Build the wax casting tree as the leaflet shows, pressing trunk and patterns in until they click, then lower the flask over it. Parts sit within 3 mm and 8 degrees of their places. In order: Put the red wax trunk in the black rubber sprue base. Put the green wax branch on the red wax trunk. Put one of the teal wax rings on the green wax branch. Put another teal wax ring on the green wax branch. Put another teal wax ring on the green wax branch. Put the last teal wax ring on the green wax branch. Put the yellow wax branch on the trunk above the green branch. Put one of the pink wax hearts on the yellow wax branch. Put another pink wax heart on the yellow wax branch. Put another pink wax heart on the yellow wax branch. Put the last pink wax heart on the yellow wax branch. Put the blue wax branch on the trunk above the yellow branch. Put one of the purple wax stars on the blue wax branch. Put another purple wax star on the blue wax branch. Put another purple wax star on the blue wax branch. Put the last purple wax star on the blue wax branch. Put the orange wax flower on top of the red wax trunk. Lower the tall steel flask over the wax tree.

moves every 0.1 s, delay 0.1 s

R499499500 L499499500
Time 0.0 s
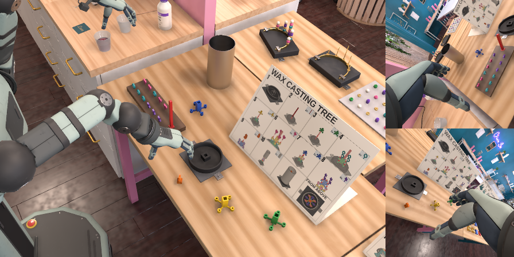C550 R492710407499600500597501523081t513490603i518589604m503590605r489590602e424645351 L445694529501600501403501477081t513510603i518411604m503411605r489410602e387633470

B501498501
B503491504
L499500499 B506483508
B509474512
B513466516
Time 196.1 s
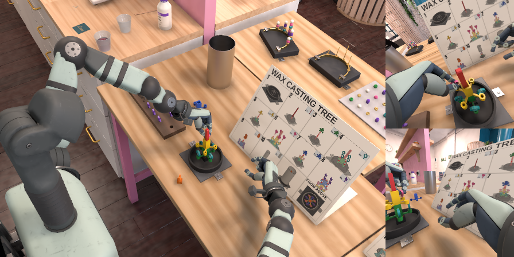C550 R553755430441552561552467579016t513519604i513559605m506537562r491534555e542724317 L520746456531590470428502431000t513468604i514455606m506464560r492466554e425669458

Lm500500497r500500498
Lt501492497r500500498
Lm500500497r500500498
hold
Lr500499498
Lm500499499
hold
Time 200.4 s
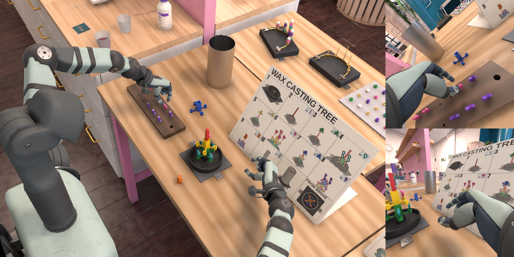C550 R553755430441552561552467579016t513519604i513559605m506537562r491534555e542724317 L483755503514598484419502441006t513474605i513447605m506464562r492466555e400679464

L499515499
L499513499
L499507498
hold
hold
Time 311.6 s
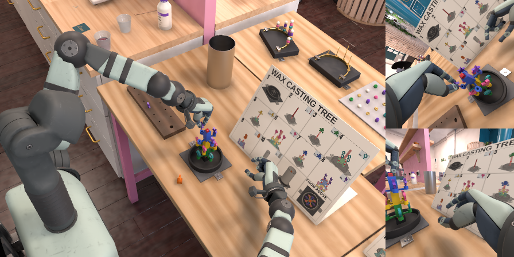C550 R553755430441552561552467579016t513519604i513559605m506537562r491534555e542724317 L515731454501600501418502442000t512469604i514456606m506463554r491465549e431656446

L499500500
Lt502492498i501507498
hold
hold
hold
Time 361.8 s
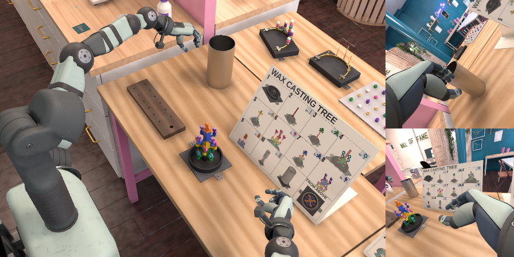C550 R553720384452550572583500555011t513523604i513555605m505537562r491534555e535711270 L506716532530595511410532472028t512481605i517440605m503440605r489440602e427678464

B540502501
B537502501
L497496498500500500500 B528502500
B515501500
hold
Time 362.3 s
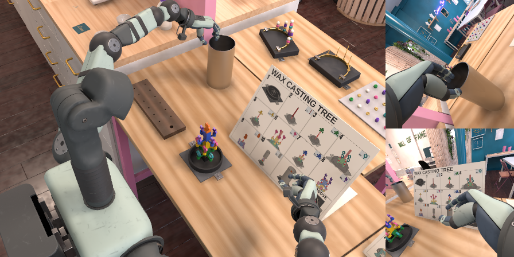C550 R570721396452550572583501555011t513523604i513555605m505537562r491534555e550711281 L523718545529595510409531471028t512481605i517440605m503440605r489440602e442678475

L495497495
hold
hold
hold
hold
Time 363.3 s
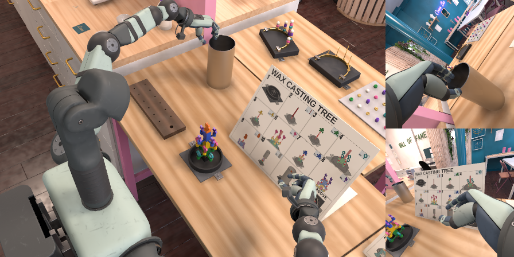C550 R569721395452550572583500555011t513523604i513555605m505537562r491534555e551711281 L522717544530595510410531471028t512481605i517440605m503440605r489440602e443678476

L498512496
L498517497
L498520498
L499523498
L499523498
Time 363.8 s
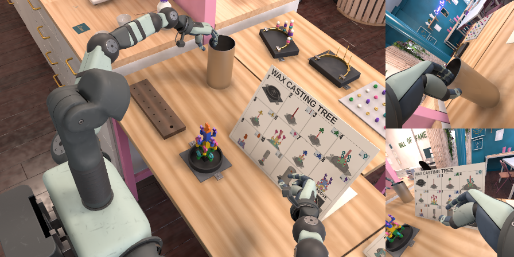C550 R569721395452550572583500555011t513523604i513555605m505537562r491534555e551711281 L522724544530595510409531471028t512481605i517440605m503440605r489440602e441679477

L499520499
L499515499
L499507498
L499501498
hold
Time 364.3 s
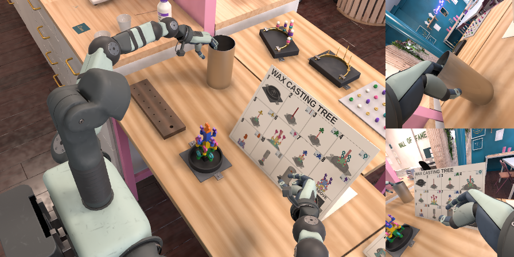C550 R569721396452550572583500555011t513523604i513555605m505537562r491534555e551711281 L522734544530595510409531471028t512481605i517440605m503440605r489440602e442683478

Lt500498500i500502500m500502500r500502500
Lt500494500i500505500m500505500r500505500
Li500505500m500505500r500505500
Lt500495500i500505500m500505500r500505500
Lt500495500i500505500m500505500r500505500
Lt500495500i500505500m500505500r500501500
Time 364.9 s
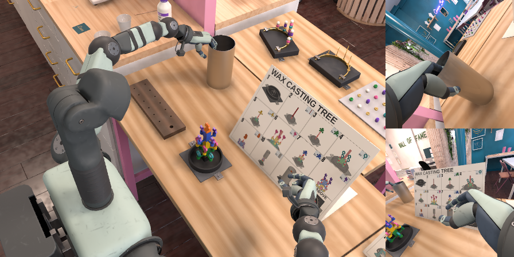C550 R569721396452550572583500555011t513523604i513555605m505537562r491534555e551711281 L522734544530595510409531471016t513475605i517446605m503446605r489445602e442683478

Lt500495500i500506500m500505500
Lt500495500i500506500m500505500
Lt500495500i500506500m500505500
Lt500495500i500501500
Lt500498499i500503499m500501499r500501500
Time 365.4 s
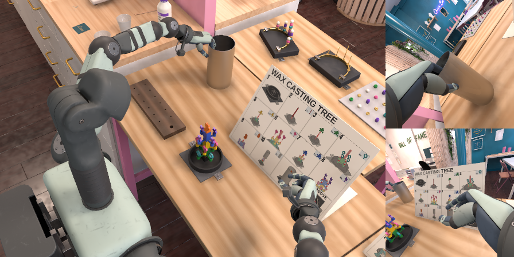C550 R569721396452550572583500555011t513523604i513555605m505537562r491534555e551711281 L522734544530595510409531471002t513467605i517453606m503453606r489445602e442683478

Lt501489496i500508497m500503498r500502499
Lt503477488i499516493m501508496r500504499
Lt505467480i498522489m501512494r501506498
Lt505469480
Li498521489
L499495499m501511494
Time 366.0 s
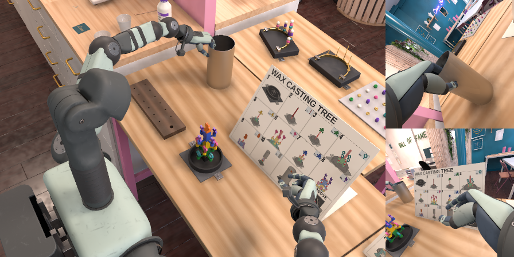C550 R569721396452550572583500555011t513523604i513555605m505537562r491534555e551711281 L522734544529595510409531471000t513464603i518456605m503455605r490448602e442683478

L499491499
L499485499
L499479498
L499478497
L499478497
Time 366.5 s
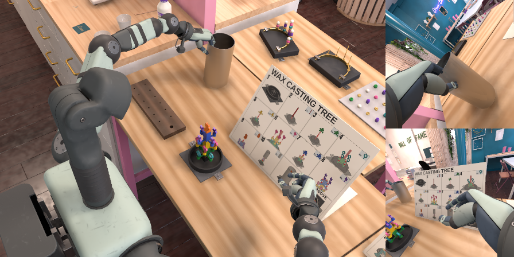C550 R569721396452550572583500555011t513523604i513555605m505537562r491534555e551711281 L521730544528595509409530471000t513465604i518457605m502456605r490449601e442681477

L499485497501500498500t505467480i498519490m502509495
hold
hold
L499496498501500498500
hold
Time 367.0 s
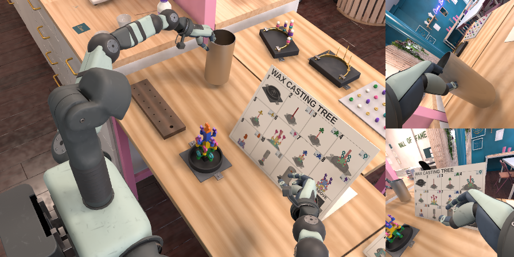C550 R569721396452550572583500555011t513523604i513555605m505537562r491534555e551711281 L522727544529595510409530471000t513465604i518457605m503456605r490449601e441680477

hold
hold
hold
L499494498501500498500
L499493497
hold
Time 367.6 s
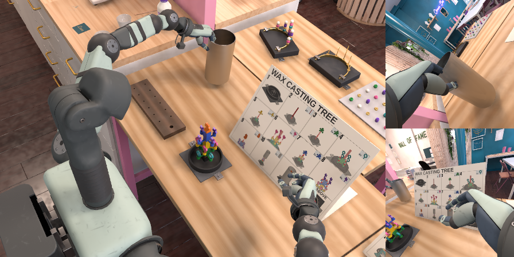C550 R569721396452550572583500555011t513523604i513555605m505537562r491534555e551711281 L522727544529595510409531471000t513465604i518457605m503456605r490449601e441680477

hold
hold
B499500500
B490500500
B475501500
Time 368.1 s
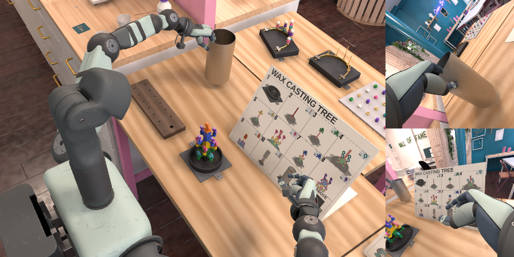C550 R569721396452550572583500555011t513523604i513555605m505537562r491534555e551711281 L521727544529595510409531471000t513465604i518457605m503456605r490449601e441679477

B461502500
B454502499
B457502499
B469501500
B486500500
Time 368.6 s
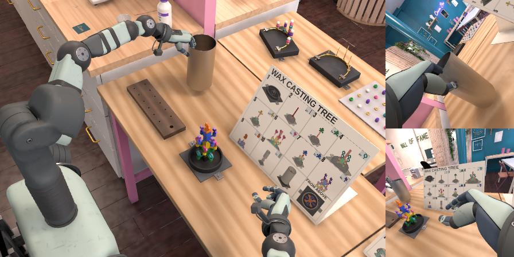C550 R549719384452550572583499555011t513523604i513555605m505537562r491534555e534711271 L502725532530595510410532472000t513466604i518457605m503456605r490449601e424679467

hold
hold
hold
hold
hold
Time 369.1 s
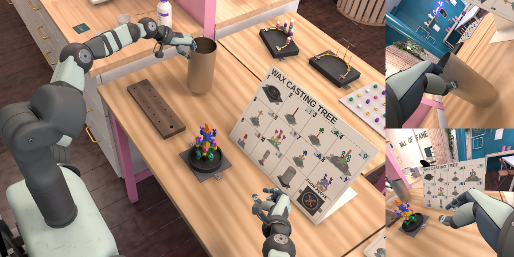C550 R551721385452550572583501555011t513523604i513555605m505537562r491534555e532711270 L504727532529595510409531472000t513465604i518457605m503456605r490449602e423680465

hold
hold
hold
hold
R497500500 L498492493
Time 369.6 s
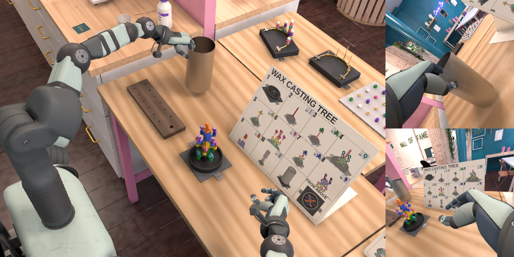C550 R550721384452550572583501555011t513523604i513555605m505537562r491534555e532711270 L503727532529595510409531471000t513465604i518457605m503456605r490449601e422679465

R495501504 L498489488
R492504512501500499500 L500484480
R490507520 L503480473
R487511529500499499500 L504474464
R484513535500499498500 L504470457t506467480m502510494r499503499
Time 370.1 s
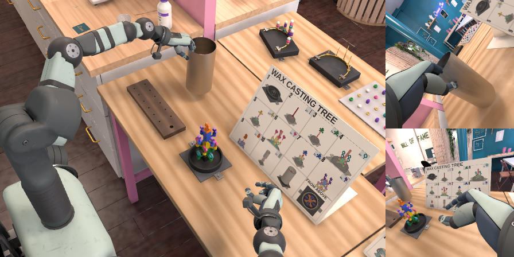C550 R547724392452550572583499555011t513523604i513555605m505537562r491534555e534712274 L503722523529595510409531471000t513465604i518457605m503456605r490449601e419672462

R482514539501499497500e513514539 L503467453
R481514541e511517543 L503465451
R481514541501500498500e509513541 L502464451m497506497
R482513538501499498500e506511538 L502465451
R485511531501499498500e503510532 L502466451
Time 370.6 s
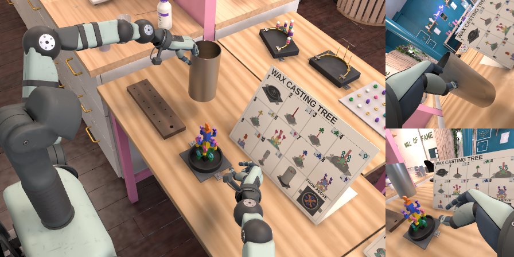C550 R537732414453551572582496557011t513523604i513555605m505537562r491534555e540719294 L505707499529595510409531471000t513465604i518457605m506456605r489449602e410656451

R488509524e501509526 L502465451m499508495
R492505515 L502467453e488491488
R495503507 L502469455e483506506
R497501503 L501470455e486511513
L500471452e493507508
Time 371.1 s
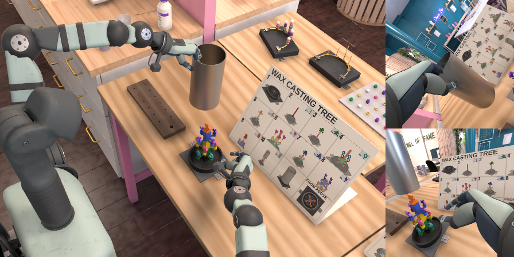C550 R533736424453551572581494558011t513523604i513555605m505537562r491534555e541722306 L507692474529595510409531471000t512466604i518457605m502456605r489449602e402649442

R500499499 L500474449501501498500e499501501
R500499497501500499500 L501477447e504498498
L501481453e507498499
L501485463e509500501
L500490475e509501502
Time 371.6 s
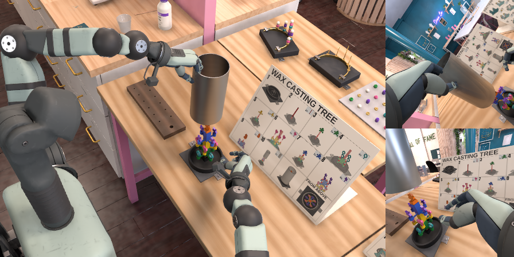C550 R533736424453551572581493558011t513523604i513555605m505537562r491534555e541722306 L507682450530595510409531472000t512466604i518457605m502456604r489449602e401650444

L499495485e506501502
R499498500 L498497492e504502503
Le504503504
Le504504505
hold
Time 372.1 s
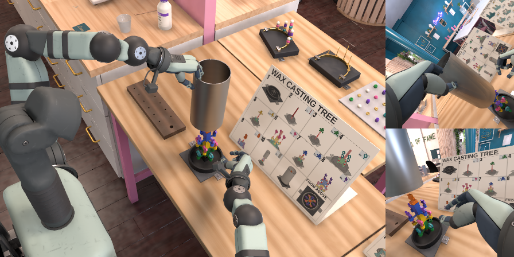C550 R533736425453551572581493558011t513523604i513555605m505537562r491534555e541722306 L507682445529595510409531472000t512466604i518457605m502456604r489449602e403651445

hold
hold
hold
hold
R499499498
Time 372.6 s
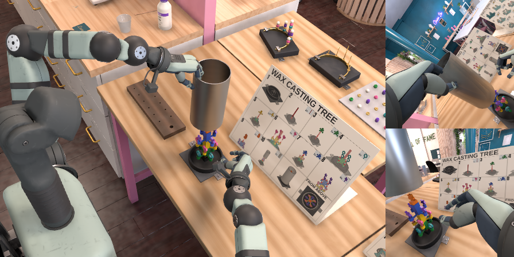C550 R533736425453551572581493558011t513523604i513555605m505537562r491534555e541722306 L507682445530595510409531472000t512466604i518457605m502456604r489449601e403652446

L498496498
R498498498
R498498498
L498496499
hold
L498498498
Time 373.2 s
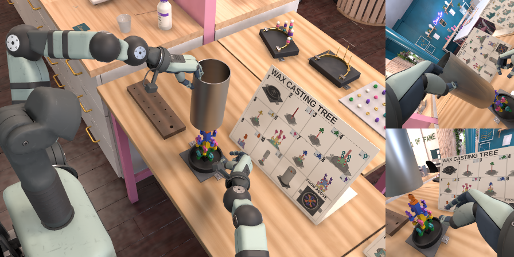C550 R533736425453551572581493558011t513523604i513555605m505537562r491534555e541722306 L507682445530595510409531472000t512466604i518457605m502456604r489449601e403652446

L498501497501500497500e503505506
L498506496501500496500e503510511
L498513496501500496500e504513514
L498519497501500497500e505515515
L498523497e506516515
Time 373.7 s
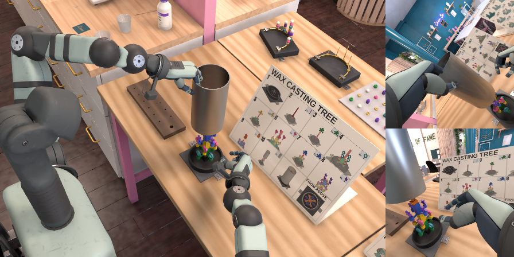C550 R533736425453551572581493558011t513523604i513555605m505537562r491534555e541722306 L507686444532594510410534472000t512466604i518457605m502456604r489449601e404655450

L498524498501500498500
L498524498
R499499498 L498520497
L498514497
L499506498
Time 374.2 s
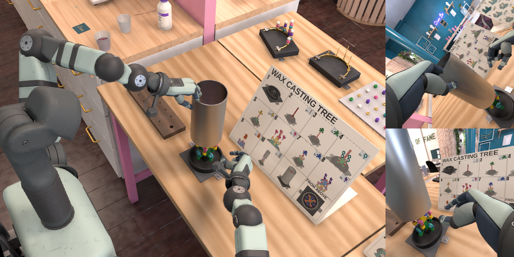C550 R533736425453551572581493558011t513523604i513555605m505537562r491534555e541722306 L507700444532594511410534472000t512466604i518457605m502456604r489449602e405661455

L499500499501500498500
hold
hold
L498496498
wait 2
L499499498
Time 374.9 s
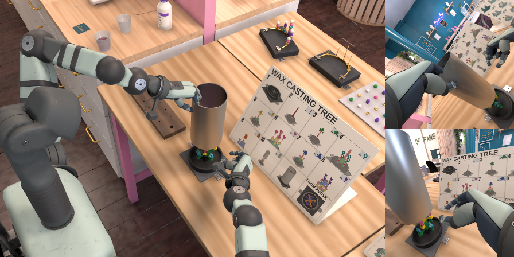C550 R533736425453551572581493558011t513523604i513555605m505537562r491534555e541722306 L507703444533594511410534472000t512466604i518457605m502456604r489449602e406662456

L499504498t507467480m502509495r501504499
L499511498
L499517498
L499521498t506466479m500507496r500505498
L499523498
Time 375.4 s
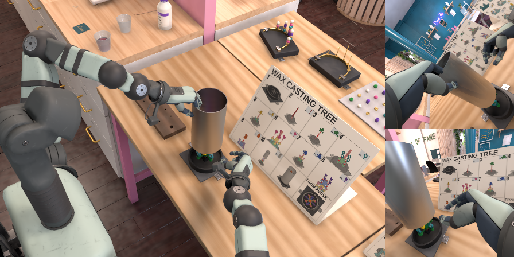C550 R533736425453551572581493558011t513523604i513555605m505537562r491534555e541722306 L507709444533594511410534472000t513466604i518457605m505457604r490450602e407664458

L498522498
L498520498
L498516498
L498511498
L498507498
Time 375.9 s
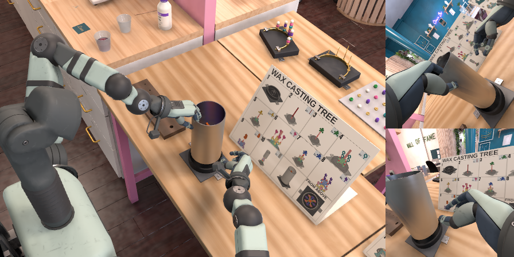C550 R533736425453551572581493558011t513523604i513555605m505537562r491534555e541722306 L507722444533594511410534472000t513466604i518457605m505457604r489450602e409668461

L499504498
L499501498
hold
hold
hold
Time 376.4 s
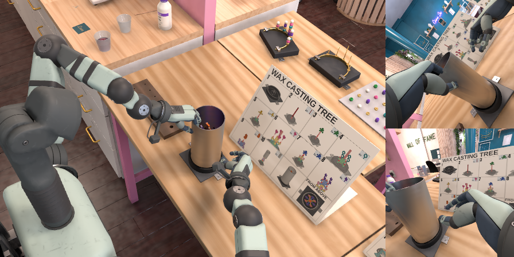C550 R533736425453551572581493558011t513523604i513555605m505537562r491534555e541722306 L507726444533594511410534472000t513466604i518457605m505457604r489450602e410670461

hold
L499498499
L499499500
L498501500
L498503499
L498505499
